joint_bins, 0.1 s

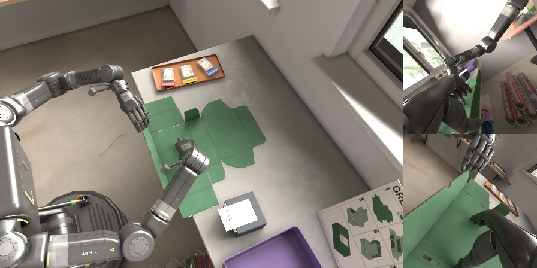R joints 79 15 -49 61 84 -82 -54, 620 -39 775, 2 3 -100, 4 100 3, 96, tips 15 -12 123, 21 106 124, 4 106 125, -13 107 122, -28 104 102. L joints 53 49 -30 104 111 -64 -49, 496 135 842, 9 -50 -86, -16 85 -50, 60, tips 15 -10 124, 21 -84 125, 4 -85 125, -12 -86 122, -28 -87 109. Torso joints 147. Base. Camera 480 -507 1817, 21 45 -87, 92 -40 1

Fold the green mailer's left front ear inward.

128 128 128 128 128 128 128 255 128 128 128 128 128 128 128 128 128 128 128 128 128 128 128 116 125 138 119 143 124 108 160 128 128 128 128 128 128 128 128 128 128 128 128 128 128 128 128 128 128 128
